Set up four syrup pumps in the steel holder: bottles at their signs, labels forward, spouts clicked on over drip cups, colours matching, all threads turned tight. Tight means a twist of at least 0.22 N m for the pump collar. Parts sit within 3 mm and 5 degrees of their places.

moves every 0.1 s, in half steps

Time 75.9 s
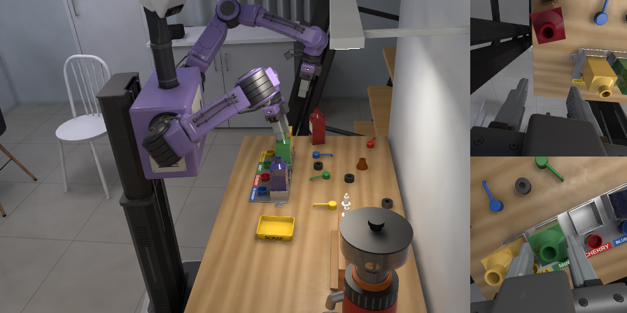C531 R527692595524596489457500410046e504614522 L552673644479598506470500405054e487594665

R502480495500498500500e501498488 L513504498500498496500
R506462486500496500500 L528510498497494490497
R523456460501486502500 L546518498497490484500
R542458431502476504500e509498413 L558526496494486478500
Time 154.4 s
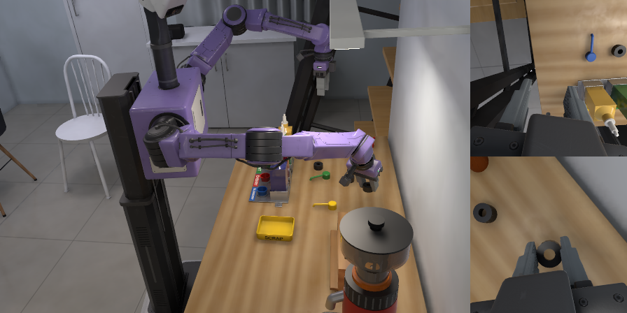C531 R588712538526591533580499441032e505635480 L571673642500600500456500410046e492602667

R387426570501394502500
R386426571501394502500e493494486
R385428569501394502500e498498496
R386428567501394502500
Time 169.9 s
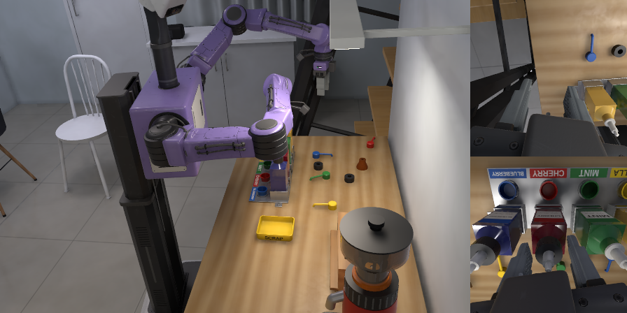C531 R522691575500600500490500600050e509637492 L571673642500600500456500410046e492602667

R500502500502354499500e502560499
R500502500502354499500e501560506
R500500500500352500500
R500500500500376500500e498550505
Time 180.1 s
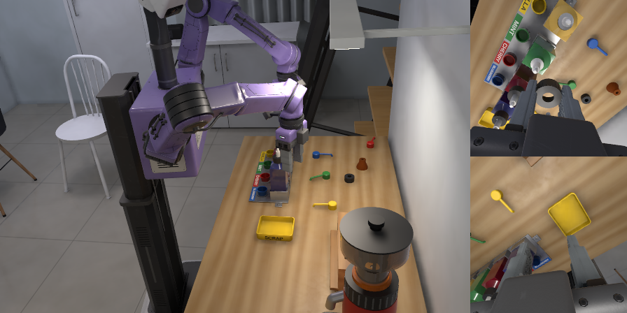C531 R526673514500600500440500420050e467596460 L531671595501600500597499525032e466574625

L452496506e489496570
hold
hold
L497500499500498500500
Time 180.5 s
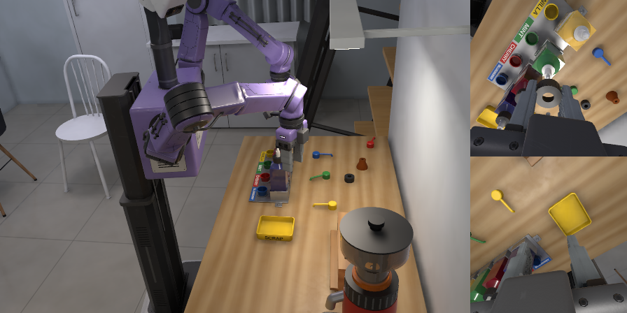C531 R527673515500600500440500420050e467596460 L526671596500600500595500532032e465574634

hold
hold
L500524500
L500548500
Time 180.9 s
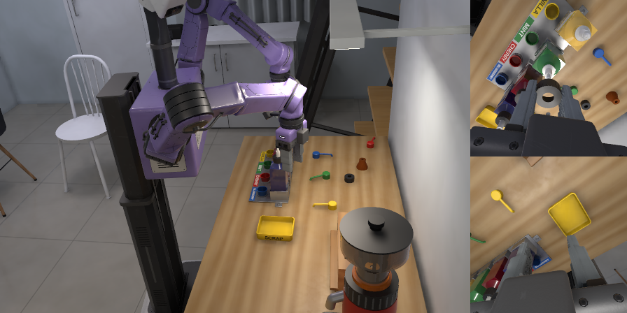C531 R526673515500600500440500420050e467596460 L526672595500600500595500532032e465574634

L499564498
L501564497
L500554500
L500542500e525510492
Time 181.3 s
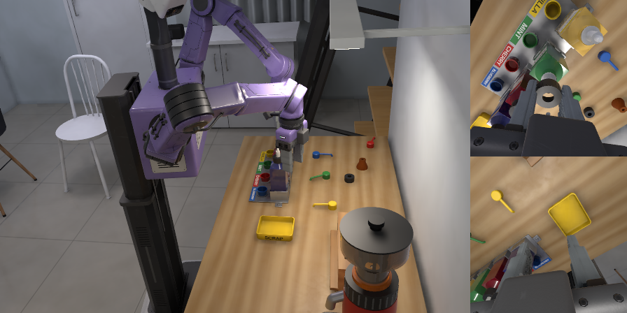C531 R526673515500600500440500420050e467596460 L526681595500600500595500532032e470575630

L498532501
L500526500
L500522500
L500518500
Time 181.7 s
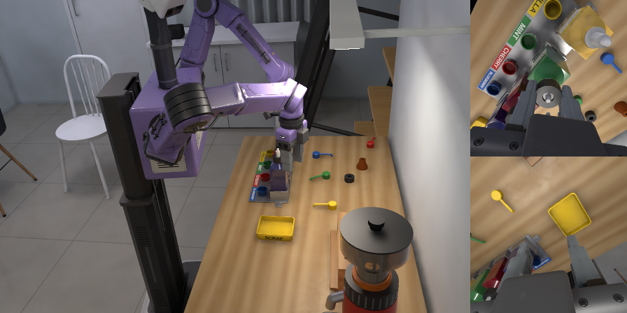C531 R526673515500600500440500420050e467596460 L526687595500600500595500532032e473576629

hold
hold
hold
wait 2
L503502501
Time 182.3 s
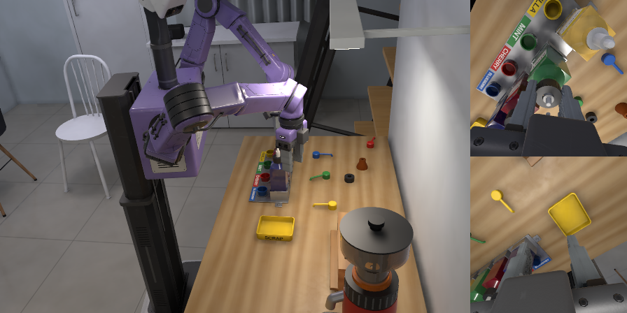C531 R526673515500600500440500420050e467596460 L526688595500600500595500532032e474577629

L503506501
L501510502
L500512500
L500514500
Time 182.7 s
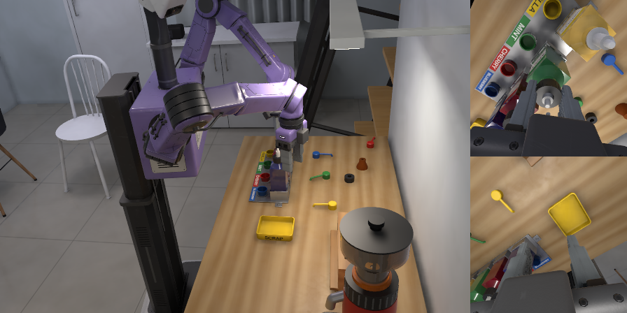C531 R526673515500600500440500420050e467596460 L526688595500600500595500532032e474577629

hold
hold
hold
L498506501
L498496501
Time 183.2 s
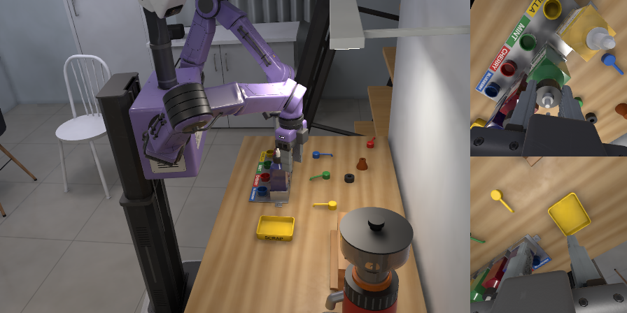C531 R526673515500600500440500420050e467596460 L526688595500600500595500532032e475577628

hold
hold
L500500500
L499504498
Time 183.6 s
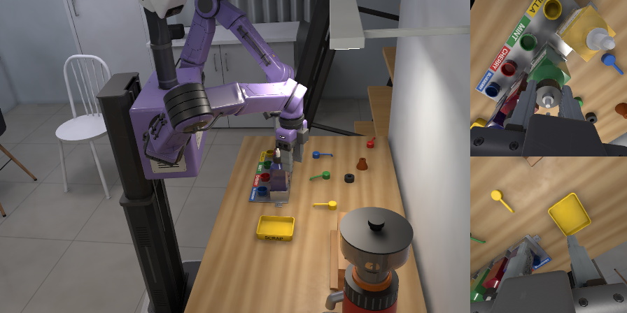C531 R526673515500600500440500420050e467596460 L526688595500600500595500532032e474577629

L500512500
L500514500
L500512500
L500506500
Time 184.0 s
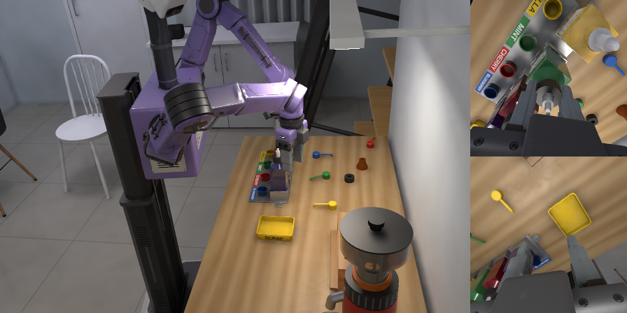C531 R526673515500600500440500420050e467596460 L526690595500600500595500532032e475577628

hold
hold
hold
L500502500500546500500e516506528
L499504498500592500500
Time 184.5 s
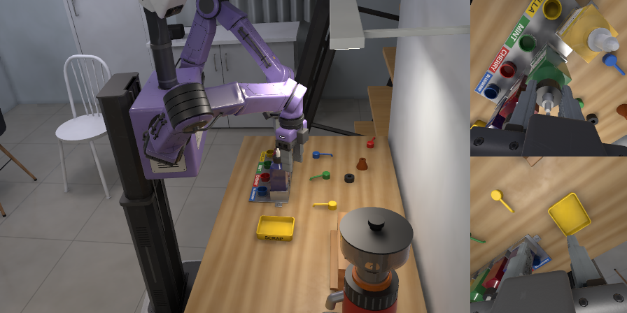C531 R526673515500600500440500420050e467596460 L526690595500600500596500528032e475577629

L499504498500628500500e538522573
L499504498499642503500
L500504500499648503500
L500504500500650500500e542540582
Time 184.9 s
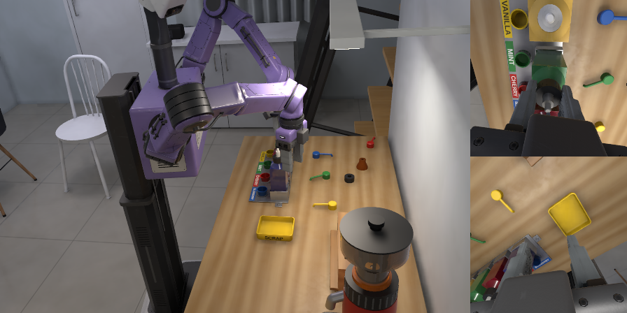C531 R526673515500600500440500420050e467596460 L526690595500600500590500457032e481581640

L497504499500650500500
L497504499500650500500e540552578
L498504501501650502500
L498504501499650503500e539560570
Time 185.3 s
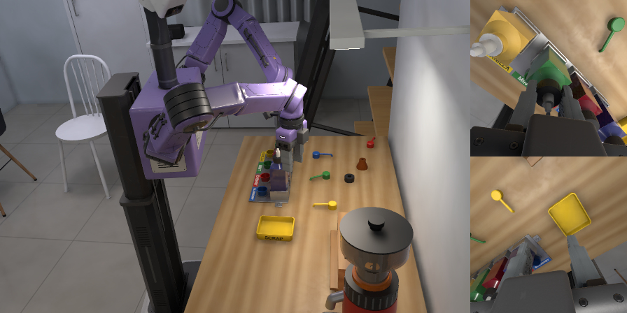C531 R526673515500600500440500420050e467596460 L526690595501600500530500405032e486588652

L498504501499650503500
L498504501498650501500e533564559
L498504501500650500500
L498504501500650500500e528564549
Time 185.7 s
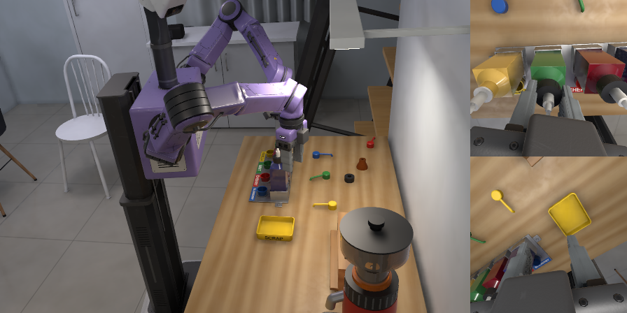C531 R526673515500600500440500420050e467596460 L526690595500600500451500413032e491597661

L500504500500650500500
L500504500501650502500e525564541
L501504502501650502500
L501504502500650500500
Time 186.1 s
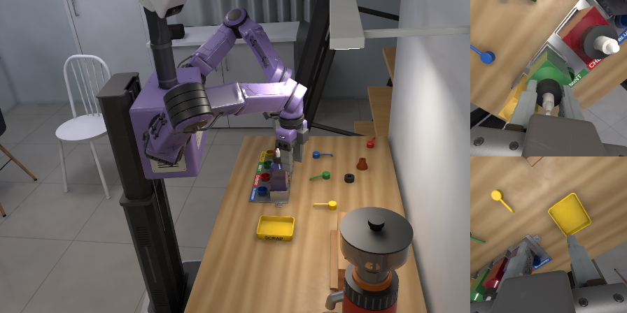C531 R526673515500600500440500420050e467596460 L526690595500600500403500477032e495606668

L501504502500650500500e517556525
L500504500500650500500
L500504500500650500500e514552520
L501504502500650500500
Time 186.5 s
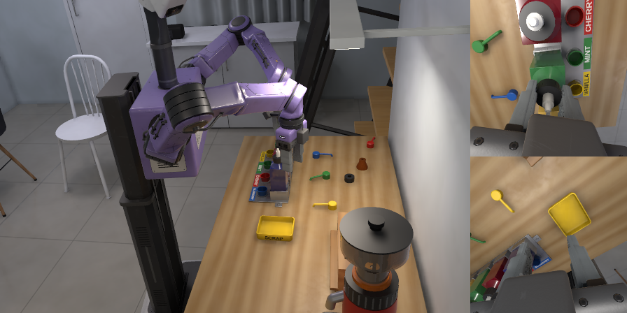C531 R526673515500600500440500420050e467596460 L526690595500600500417500556032e498614671

L500504500500650500500e512552516
L500504500500650500500
L500504500500650500500
L502504499500650500500e510548511
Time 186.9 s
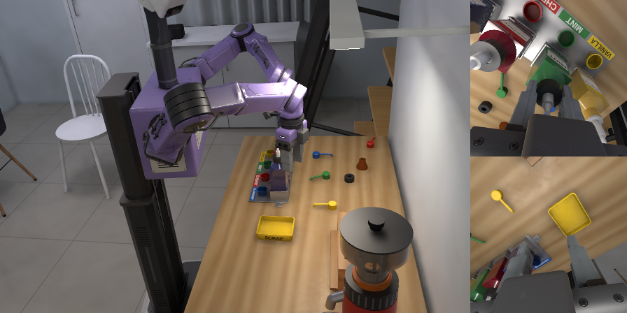C531 R526673515500600500440500420050e467596460 L526691595500600500484500599032e499621674

L502504499500650500500
L502504499500650500500
L502504499500650500500e508548507
L502504499500650500500
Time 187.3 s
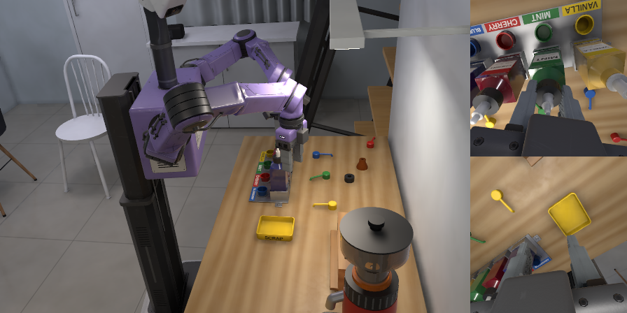C531 R526673515500600500440500420050e467596460 L526691595500600500562500579032e501628675

L499504498500650500500
L499504498500646500500e504540505
L499504498500624500500
L499504498500600500500
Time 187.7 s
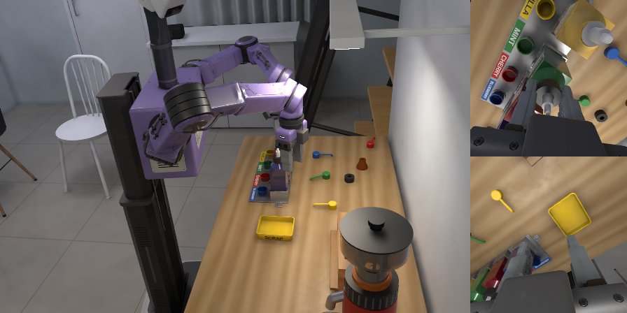C531 R526673515500600500440500420050e467596460 L526691595500600500598500520032e501634675

L499504498500582500500e503528501
L499504498500572500500e507560497
L498502496500572500500e508618489
L499502498501572502500e507658477
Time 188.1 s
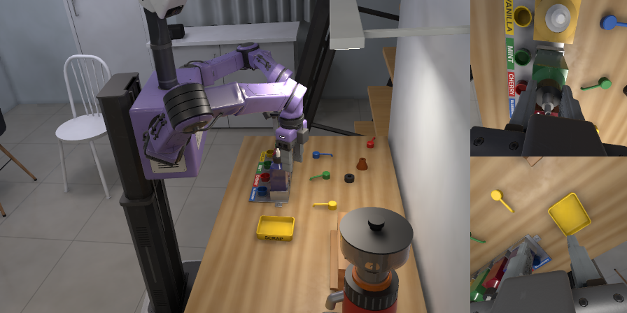C531 R526673515500600500440500420050e467596460 L526691595500600501595500469032e503642675

L500504500498574501500e496674464
L501504502498574501500
L503504501498560501500
L503504501498538501500
